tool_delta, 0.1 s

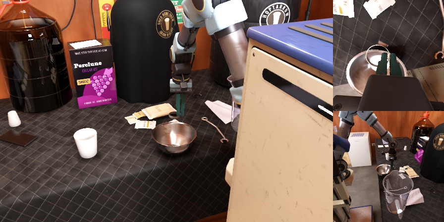R 48 595 1043, 0 100 1, 100 0 -1, 5. Camera 716, -1 49 87, 100 1 0

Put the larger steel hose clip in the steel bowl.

R449495501500500493495
